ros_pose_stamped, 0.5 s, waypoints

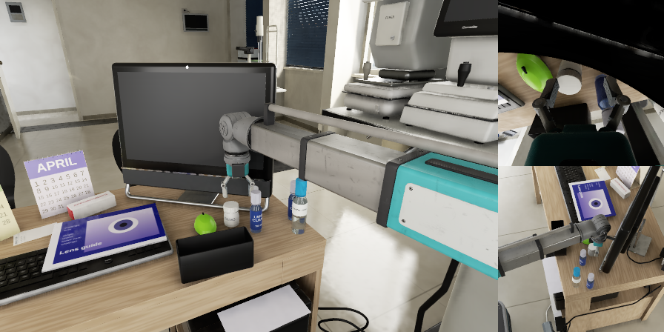R 804 135 81, 0 1 -100, -34 -94 0, 58. Camera 134 418 465, 84 -40 -38, -43 -90 -1
pose: {position: {x: 0.8043, y: 0.1351, z: 0.0814}, orientation: {x: -0.985, y: 0.171, z: 0.002, w: 0.003}}
gripper: {position: 0.0578}

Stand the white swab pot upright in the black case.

pose: {position: {x: 0.7904, y: 0.1609, z: 0.0811}, orientation: {x: -0.985, y: 0.171, z: 0.002, w: 0.003}}
